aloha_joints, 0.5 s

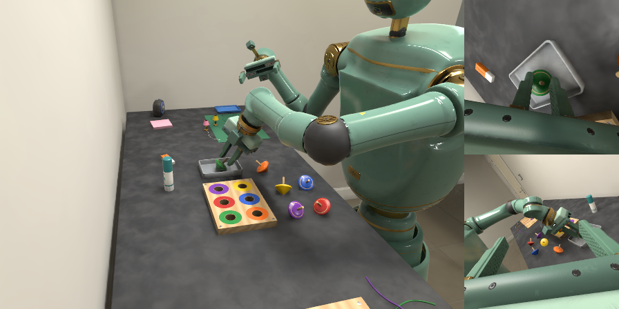R joints 7 32 48 127 -90 107 -52, 368 -314 1045, 42 91 -7, 84 -41 -35, 110. L joints 91 3 -91 92 -148 83 -74, 518 -123 842, 37 -31 -88, -50 73 -47, 26. Torso joints 227. Camera 737 749 1290, -23 -87 -44, -97 25 2
[1.595, 0.053, -1.597, 1.600, -2.584, 1.443, -1.294, 0.23, 0.127, 0.561, 0.846, 2.221, -1.578, 1.860, -0.916, 1.00, 0.227]

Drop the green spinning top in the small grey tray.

[1.710, 0.111, -1.553, 1.750, -2.523, 1.548, -1.275, 0.55, 0.127, 0.561, 0.846, 2.221, -1.578, 1.860, -0.916, 1.00, 0.227]
